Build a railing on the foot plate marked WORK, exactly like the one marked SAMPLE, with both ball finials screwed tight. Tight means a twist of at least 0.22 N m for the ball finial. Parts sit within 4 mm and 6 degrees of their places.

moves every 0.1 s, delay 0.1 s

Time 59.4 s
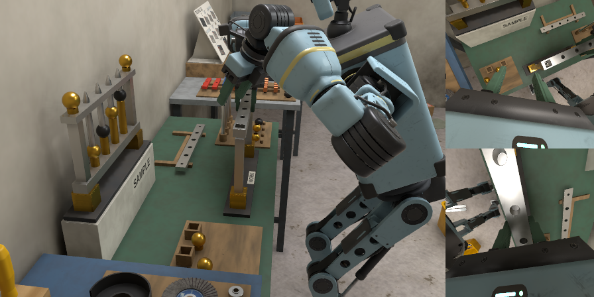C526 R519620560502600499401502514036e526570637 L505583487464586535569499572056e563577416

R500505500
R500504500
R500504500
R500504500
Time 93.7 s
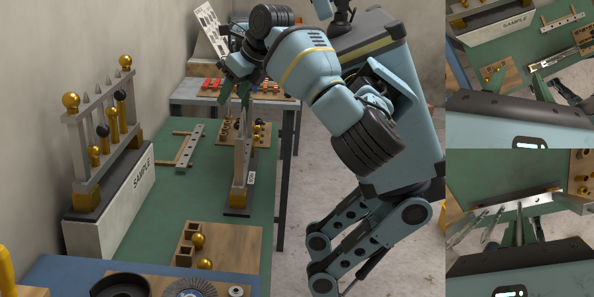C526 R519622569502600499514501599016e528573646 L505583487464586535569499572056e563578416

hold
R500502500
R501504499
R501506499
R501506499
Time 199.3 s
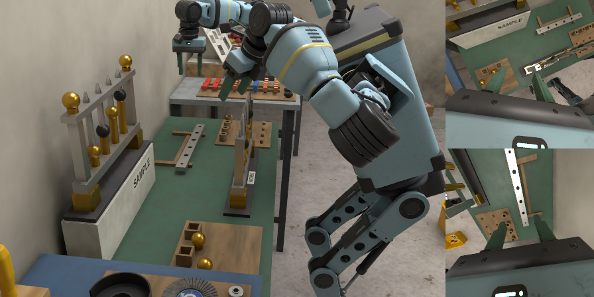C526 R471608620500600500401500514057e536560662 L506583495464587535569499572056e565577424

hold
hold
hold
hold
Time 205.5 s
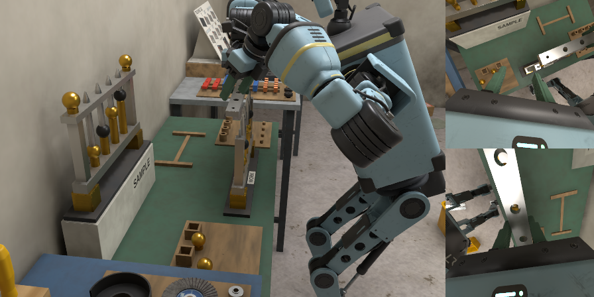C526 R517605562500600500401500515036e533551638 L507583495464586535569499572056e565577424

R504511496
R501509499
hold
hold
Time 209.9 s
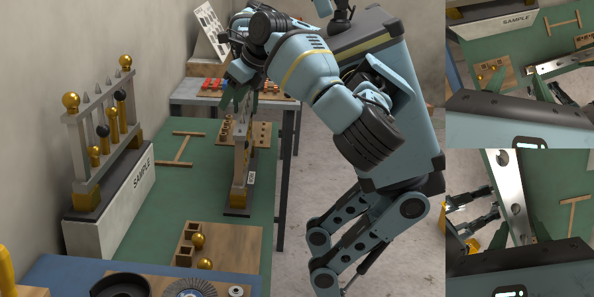C526 R519619560502600499401502514048e530557637 L504590492463588530555495583056e566580423

R498480511499508501500 L492525491501483495500
R496478522499514502500 L492525492501483495500
R494485533498517502500e512487532 L493525492501483495500
R493494539498517502500 L494525492501484495500
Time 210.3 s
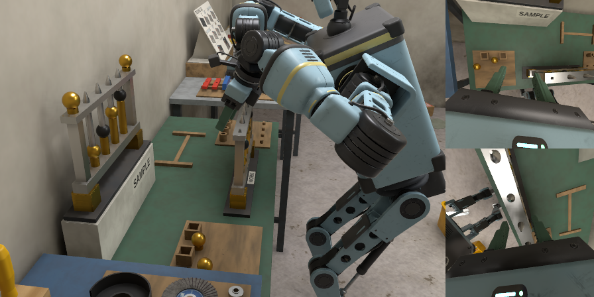C526 R518610567500600498404500529048e534552646 L501602489464591522531490594056e567582423

R493498542499518502500 L493525492501484495500
R493498542499518502504 L493526491501483494500
R492497542499518503500 L493526491501483494500
R492498542499518502497e519499535 L493525492501483495500
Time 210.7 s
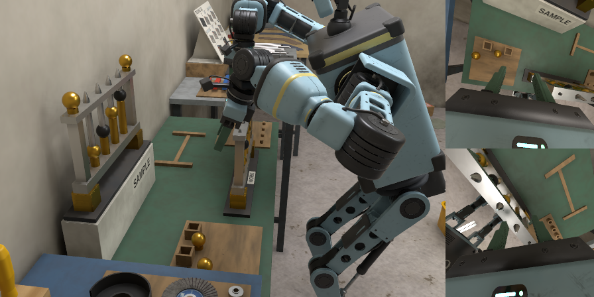C526 R514609585496600496416498554052e540552663 L498613485467593514505487599056e566583423

R493498541498518502500e521499533 L494525492501483495500
R493497541498518502500 L494525492501484495500
R493497542499518502500 L494525492501484495500
R492498542499518502500 L493525492501483495500
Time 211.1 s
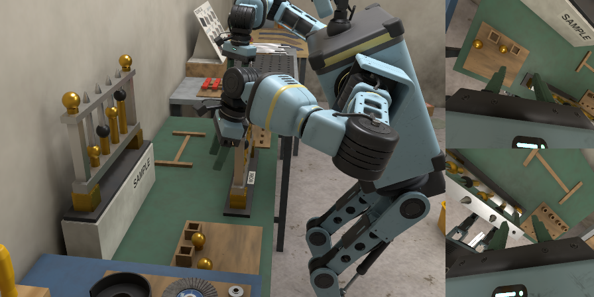C526 R511608604491600496434497575049e550553678 L495624481472596508479486597056e564584424

R492498542499518502500 L493525492501483495500
R492497542499518503500e524502524 L494525492501484495500
R493497542499518503505 L494525492501484494500
R493498542499517502500 L494525492501483494500
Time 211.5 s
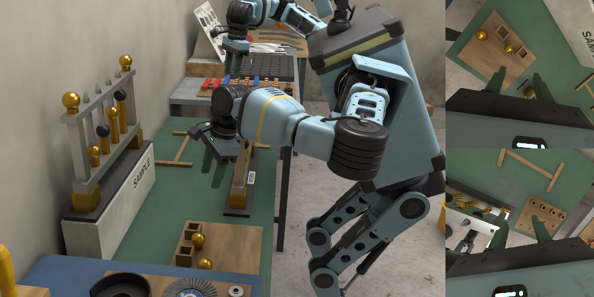C526 R507607622487599497457497590049e560555689 L492635478479598503454487588056e560585425

R493499542499518502500 L494526492501483495500
R492498542499518502500 L494525492500484495500
R492497542499518502500e521505515 L494524493500484495500
R493497542499518502500 L494525493501483495500
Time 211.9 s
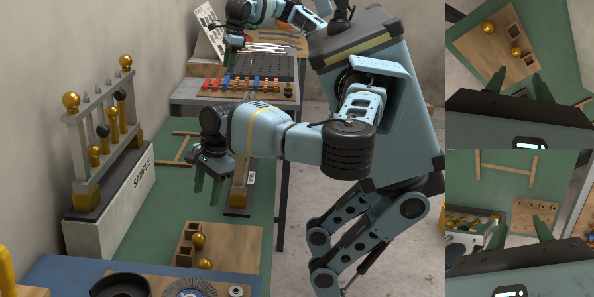C526 R504606641483599499483498599054e569559697 L489646474487599500432491573056e556586427

R493497541499518503500 L494525493501483495500
R493498539499516502503 L494525493501484495500
R495499530499512501500 L494524493501484495500
R497499519499508501497 L495523493501485496500e490500505
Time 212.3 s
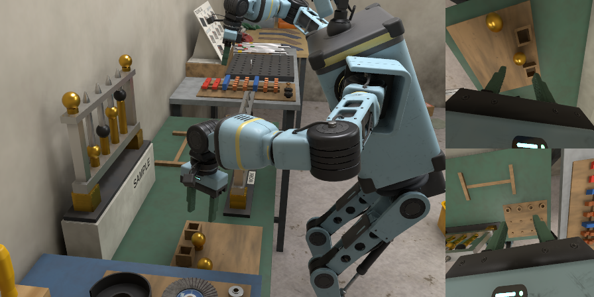C526 R501605660480598502510500599057e575562701 L486659471496600499414497551056e551588429

R499499509500504501500 L496517495501488497500e491500505
L497510497501493498500
L499505498500497499500
hold
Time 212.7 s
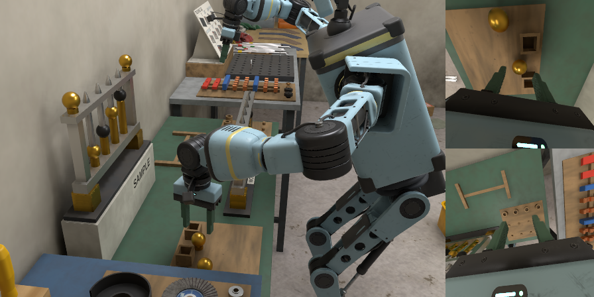C526 R501605662480598503514500599052e577563702 L485664470500600500408500540056e548588430

hold
hold
L500500500
L500504500
L500510500
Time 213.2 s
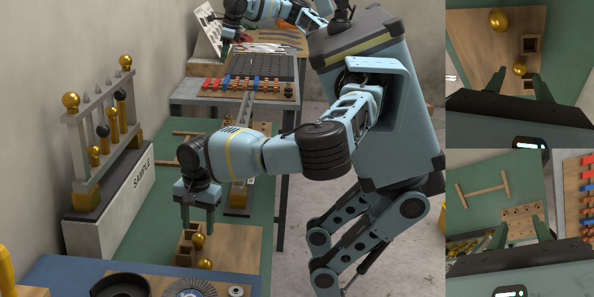C526 R501605662480598503514500599052e577563702 L485664470500600500408500540056e548589431

L500517500501500501500
L500522500
L500523500
L500519501
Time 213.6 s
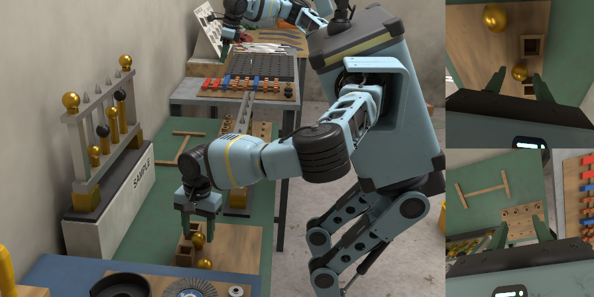C526 R501605662480598503514500599052e577563702 L485672469499600501408499540056e547591431

L500512500
L500505500
hold
hold
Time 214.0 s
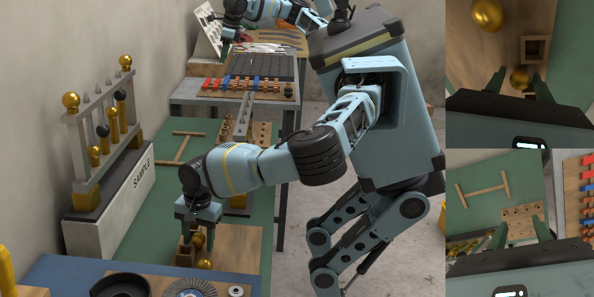C526 R501605662480598503514500599052e577563702 L485677470499600501408499539056e546592432

L500500500500500500460
L500500500500500500460
L500500500500500500460
L500500500500500500463
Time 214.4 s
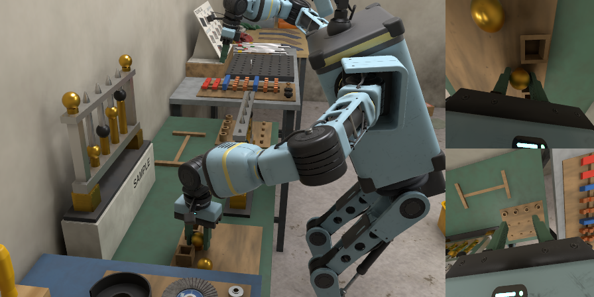C526 R501605662480598503514500599052e577563702 L485677470499600501408499539037e546592432

hold
hold
L500495500
L500488500
R500500500 L500475500500501500500
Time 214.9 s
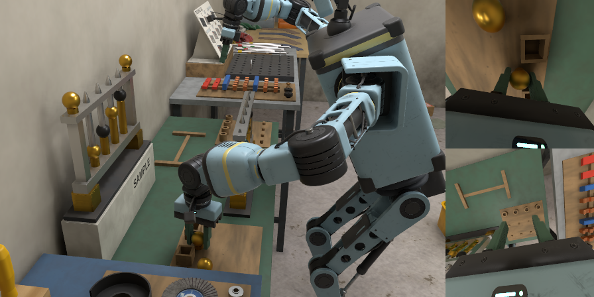C526 R501605662480598503514500599052e577563702 L485674470499600501408499540037e547591431

L500461500500502500500
L500453504500502500500
L501451512500503500500
L501456524500504500500e494487503
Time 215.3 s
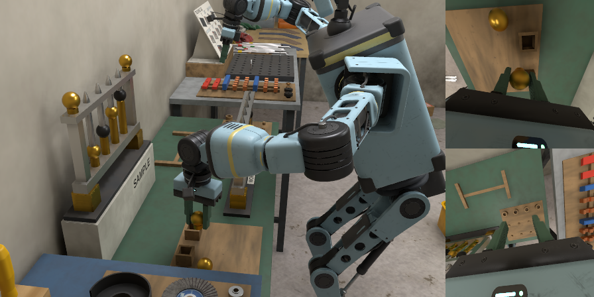C526 R501605662480598503514500599052e576563701 L485655472498600501410498543037e549587430

L502464535500504499500e486487508
L503472543500504499500e480489512
L503478547500504499500
L503481549500505500500
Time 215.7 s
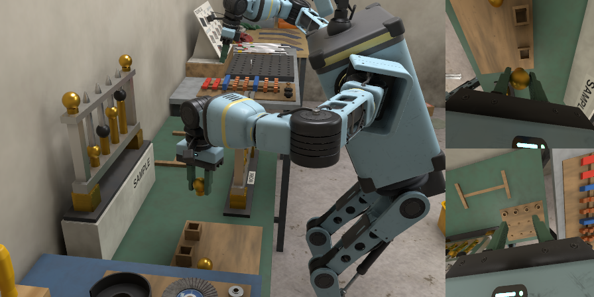C526 R501605662480598503514500599052e576563702 L486642490499600501413499548037e541582435

L503481550500505500500
L505483550500505500500
L505482550500505500500e473486527
L506482549500504500500
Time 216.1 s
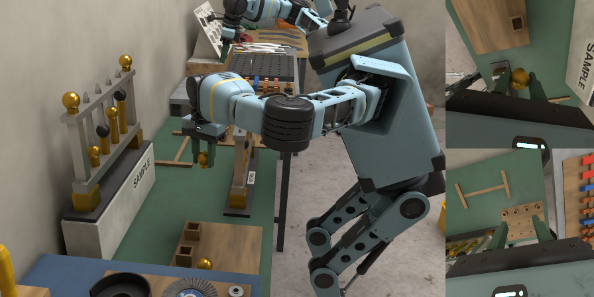C526 R501605662480598503514500599052e576563701 L488634511499600500417499555037e529578446

L507482549501504500500
L509483548501505499500
L511482548500505500500
L513482548500505500500e480486536
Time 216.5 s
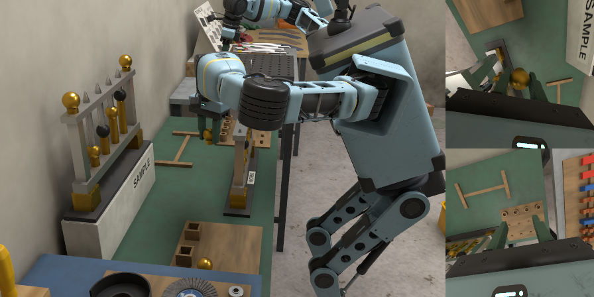C526 R501605662480598503514500599052e576563701 L492626533499600500421499561037e519573460

L514483548500505500500e484483537
L515483547501505500500
L517483546501505500500
L519482546500505500500
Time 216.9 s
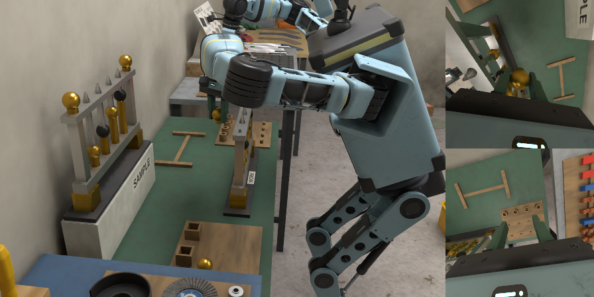C526 R501605662480598503514500599052e576563702 L499619554499600501425499567037e512567477

L520483545500505500500
L522483545500505500500
L523483544500504500500e498486544
L523483544501504499500e502483543
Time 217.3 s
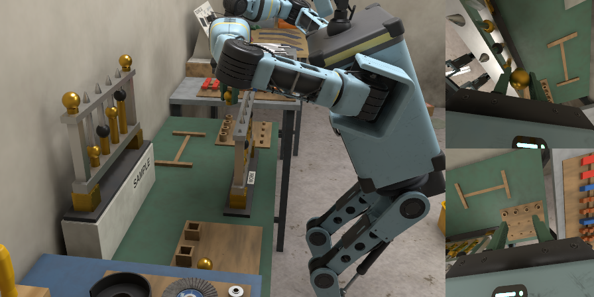C526 R501605662480598503514500599052e576563701 L509611573499600500430500572037e510561496

L523483544501505500500e504486543
L523483544500505500500e506489544
L524483544500505500500
L522491540501505500500
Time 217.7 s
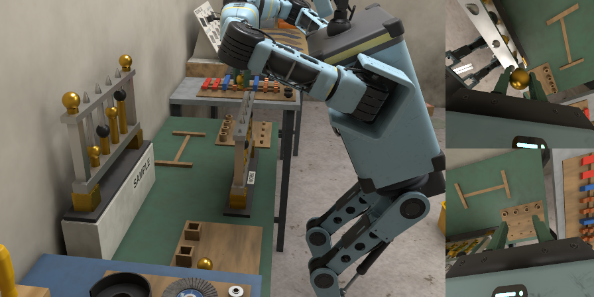C526 R501605662480598503514500599052e576563701 L519604593500600500436500577037e512555516

L518504534501504500500
L512514523500503500500
L506517511500502500500
L502514503
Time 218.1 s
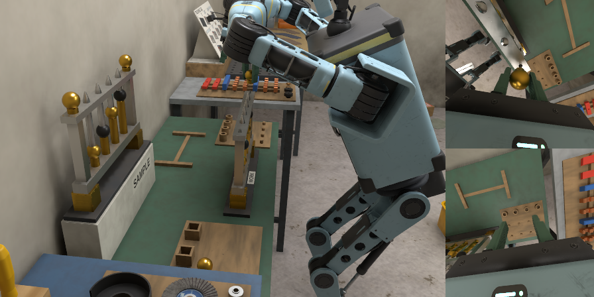C526 R501605662480598503514500599052e576563701 L525609603500600500440500580037e514557527

L500507500
hold
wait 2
L500501500
L499503500
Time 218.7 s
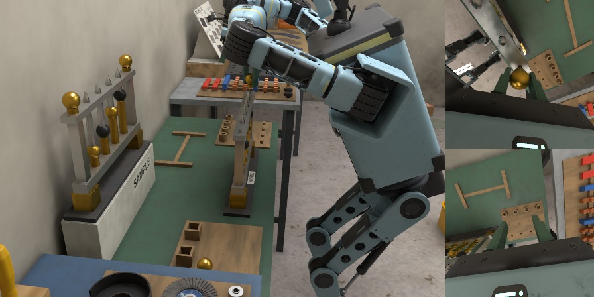C526 R501605662480598503514500599052e576563702 L525610603500600500440500580037e514558527

L498505500500501499500
L498505500
L499505500
L500506500
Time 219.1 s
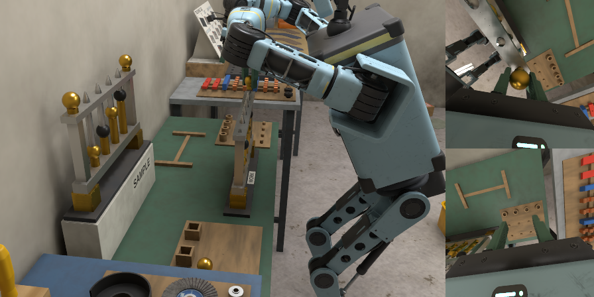C526 R501605662480598503514500599052e576563702 L524612603501600500441500580037e513560527

L500506500
L500505500
L500505500
L500505500
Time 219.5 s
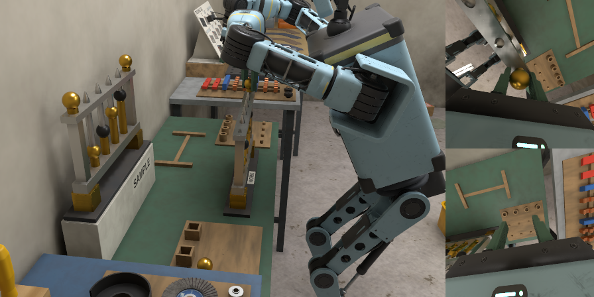C526 R501605662480598503514500599052e576563702 L524614603501600500441500580037e513561527

L500500500
hold
hold
hold
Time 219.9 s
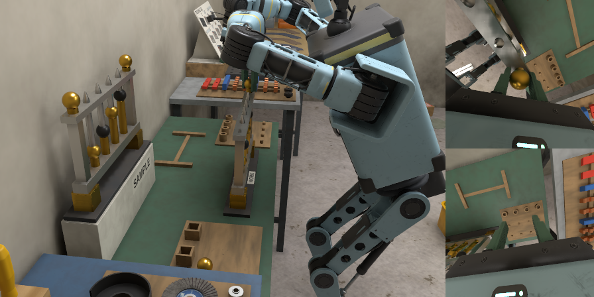C526 R501605662480598503514500599052e576563702 L524614603501600500441500580037e513561527

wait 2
L500500500500523500500
L500501500500546500500
L500501499500554500500
L500501499500555500500
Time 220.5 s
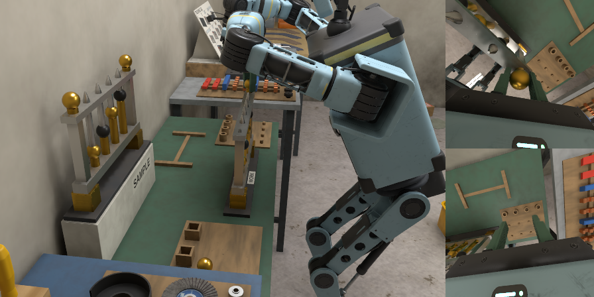C526 R501605662480598503514500599052e576563702 L524614603501600501481500598037e512565527

L500501499500555500500
L500501500500555500500e499506502
L500501500499555500500
L500501499499551501500
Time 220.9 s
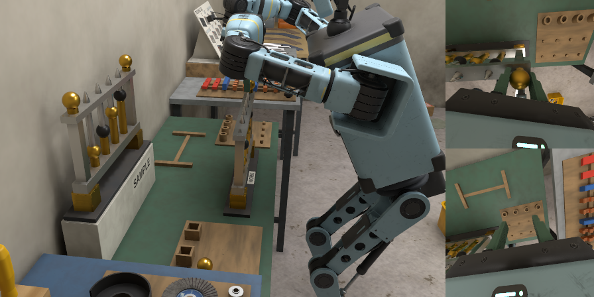C526 R501605662480598503514500599052e576563702 L524614603501600501560499580037e511568527

L499501499500532501500
hold
hold
hold
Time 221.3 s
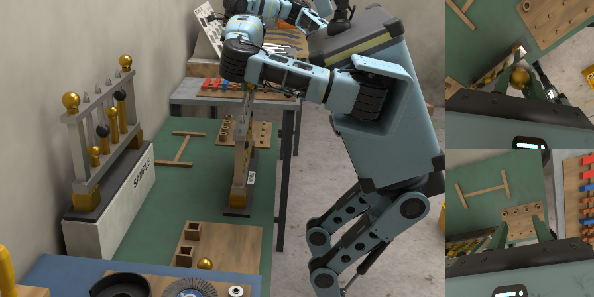C526 R501605662480598503514500599052e576563702 L524614603501600501586498551037e511570527

L499501500499500500514
L499501500499500500512
L500501500
hold
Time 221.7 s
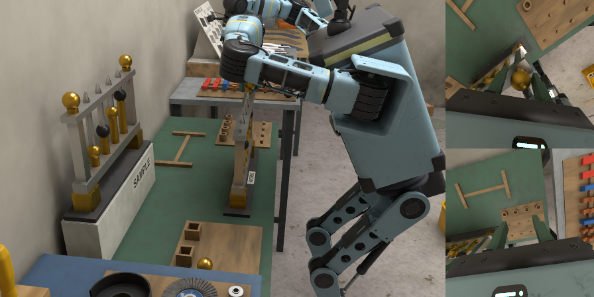C526 R501605662480598503514500599052e576563701 L524615603502600500586498551048e511570528

L501495500
L500487500
L500480501
L500475501
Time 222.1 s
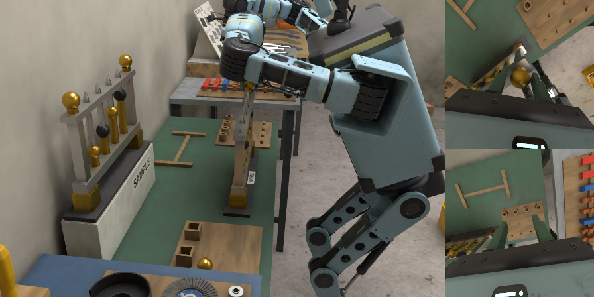C526 R501605662480598503514500599052e576563702 L524611603501600500586499551049e511567528

L500474499500499500500
L499476495500496500500
L495484486500492500504
L489496474500489500500
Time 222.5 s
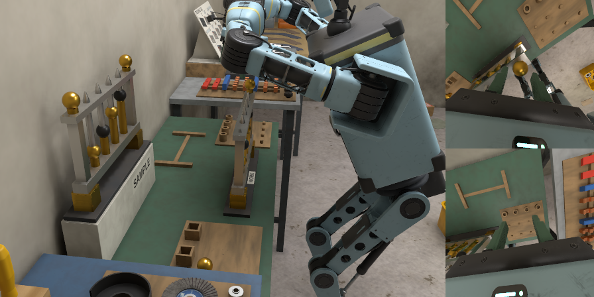C526 R501605662480598503514500599052e576563702 L524600602501600500584499555049e512562526

L484507464500487500500
L482515458500485500500
L482519455500484500500e492510452
L482520455499484500500e496508453
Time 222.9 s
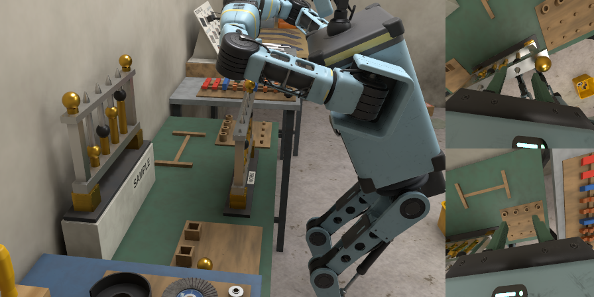C526 R501605662480598503514500599052e577563702 L517604586501600501570499571053e508566507

L481520455499485500500
L481519454500485500500
L482518454500484500500
L483520454499484500500
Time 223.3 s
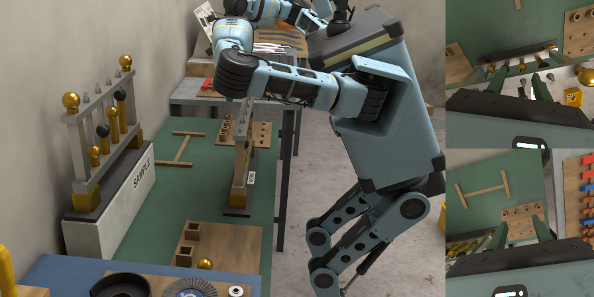C526 R501605662480598503514500599052e576563702 L509613566500600501551499586053e508572486

L483520455499484500505
L484519454500484500500e514512455
R500496499500499500500 L485519453500485500500e517509457
R501489498500497499500 L487520453499485500497
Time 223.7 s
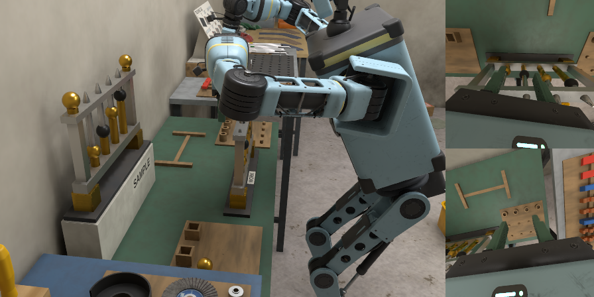C526 R501605662480598503514500599052e576563701 L501621545500600501529499596058e514577467

R504485492501493498500 L488521453499484500500
R507485483501487498500 L489519453500484500500
R509490475501484497500 L490519452500483500500
R512497470502483497500 L491520452499483501500
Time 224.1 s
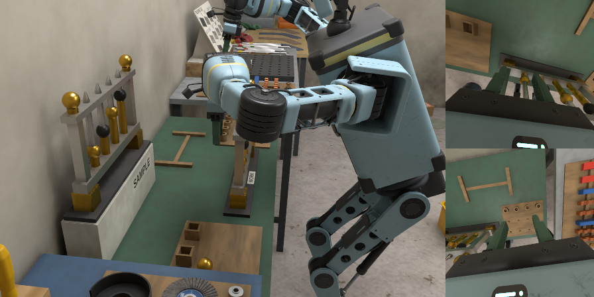C526 R503599657482598501499499600052e574560700 L496630525500600501505499600055e524583450

R513502468502483497500 L492520452499484500500e529507468
R513504467501483497500 L493520452500484500504e530505471
R513503466501483496500 L494520452500484500500
R513503467502483496500e487492489 L496520451499484500500
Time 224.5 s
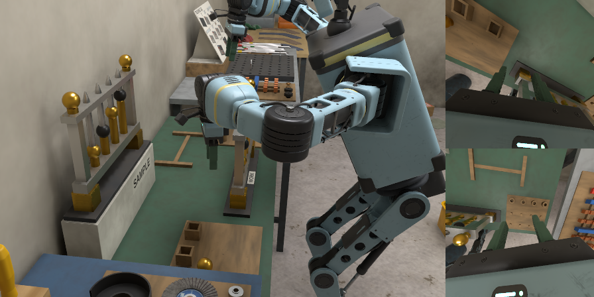C526 R508600643486599499473497596052e569558696 L493639503500600500480500598059e537586438

R513503467502483497500e487491488 L496519451499483501497
R513503467501483497500e486492487 L497520451500483501500
R513504467501483496500 L498520452500484500500
R513504467501482497500 L499520451500484500500
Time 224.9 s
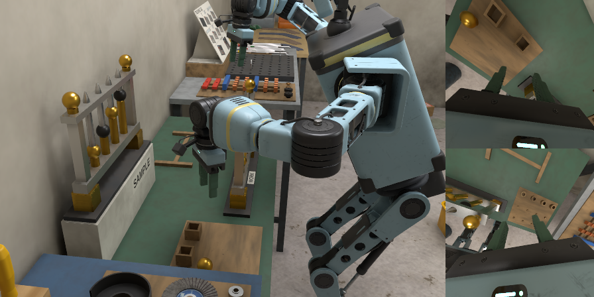C526 R514601628491600499449497586052e563554690 L491648482500600500455500590056e550588430

R512503467501482497500 L499519451500484500500
R513503467501483497500 L499519451499483500500
R513503468502484497500 L499520452499483500500
R512504469502484497500e483492478 L499519453500484501500
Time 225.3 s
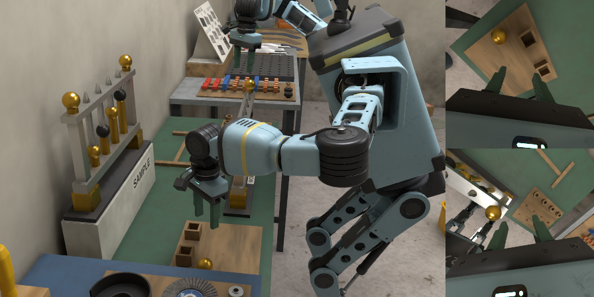C526 R520602613496600499428498569052e555552682 L491657460500600500434500575056e559590425

R510503474501486497500 L499516460500487501500
R507501482500490498500 L499511472499491500500
R504501490500494499500 L500506485499495500500
R501501497500498499500 L500502495
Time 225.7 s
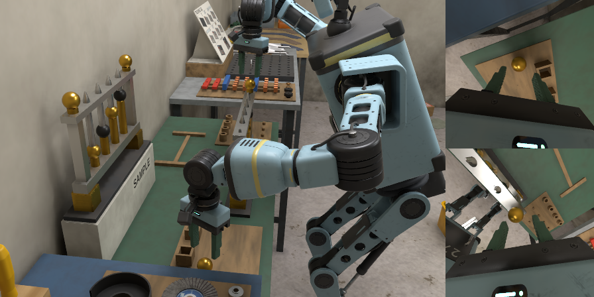C526 R524603603499600500416499555052e550550676 L490663445500600499422500563056e562590424

hold
R500500500
hold
hold
R501506499499500500500 L499507501
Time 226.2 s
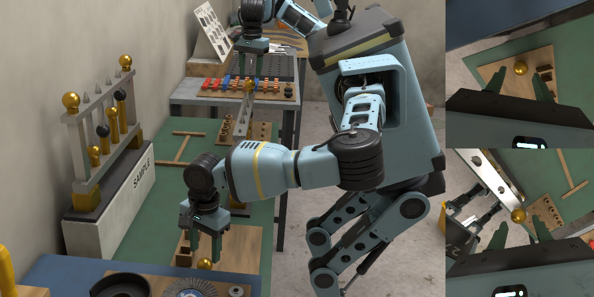C526 R524603603500600500416500554052e550550676 L490663445500600499422500562056e562590424

R501513498499501500500 L499515502
R501520498499501499500 L499523501499499500500
R501524498 L499526500
R500521499 L499523500
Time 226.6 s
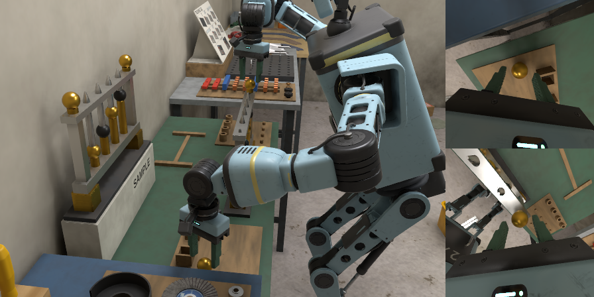C526 R525610602501600499416502555052e548554676 L490671445500600498421501562056e560592425

R500515500 L500517500
R500509500 L501510500
R500503500 L500503500
hold
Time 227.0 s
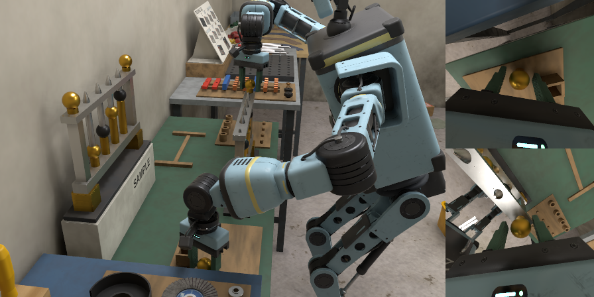C526 R525616602501600499416502555052e547557676 L490677445499600498421501562056e558593426

L500500500500501501460
L500500500500501500460
L500500499500500500460
L500500500500500500463
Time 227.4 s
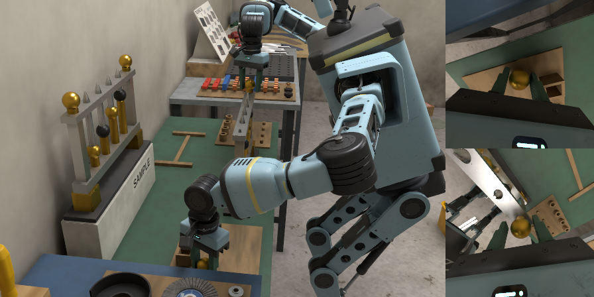C526 R525616602501600499416502555052e547557676 L490677445499600498422500562037e559593426

L501498500
L500492500
L500484501
L502473506500499500500
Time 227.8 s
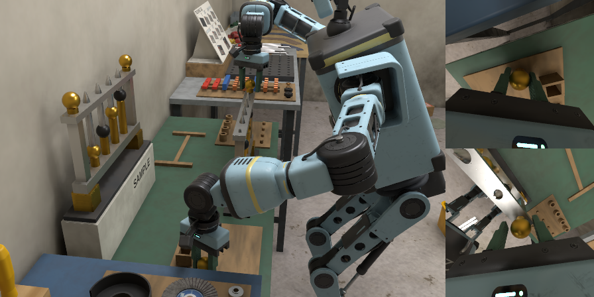C526 R525616602501600499416502555052e547557676 L490675445499600498422500562037e560592425

L504465513
L507464524500499500500
L510465533
L511467537501499500500
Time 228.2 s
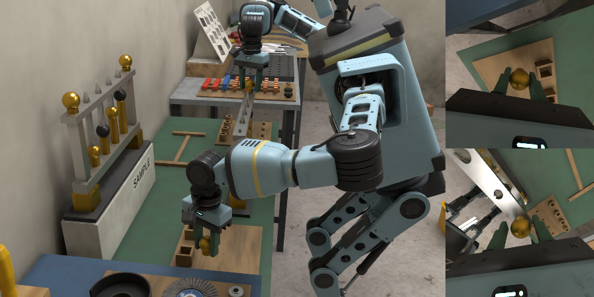C526 R525616602501600499416502555052e547557676 L492660453499600498421500561037e562590424

L512468538501498500500
L512468538e492493501
L511468538501499499500
L511467538501499499500
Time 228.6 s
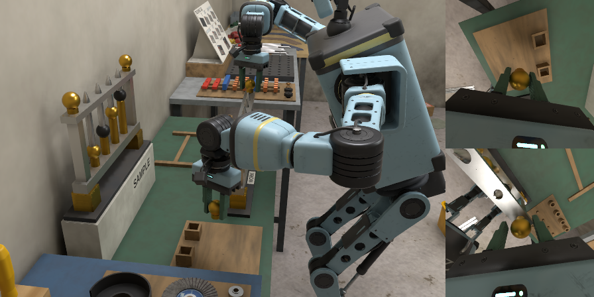C526 R525616602501600499416502555052e547556676 L497646469498600499420499560037e560587425

L512468538500499499500
L511467538500499500500
L511468538501499500500
L512468538501498500500
